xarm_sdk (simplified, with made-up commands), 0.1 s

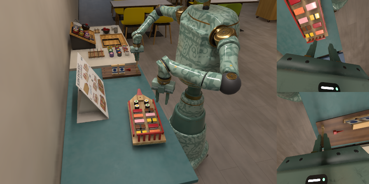R 304 -493 919, -1 -1 -100, 100 -7 -1, 7. L 389 300 1058, 0 1 -100, -79 61 1, 39. Base. Camera 754 1093 1713, -23 -79 -57, -96 27 1
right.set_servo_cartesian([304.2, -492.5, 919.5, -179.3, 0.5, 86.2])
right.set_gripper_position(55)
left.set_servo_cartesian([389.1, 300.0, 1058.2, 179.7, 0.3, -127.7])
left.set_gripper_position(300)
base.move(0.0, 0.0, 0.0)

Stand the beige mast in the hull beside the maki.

right.set_servo_cartesian([304.5, -492.6, 926.1, -179.4, 0.5, 86.2])
right.set_gripper_position(0)
base.move(-0.1, 0.0, 0.0)
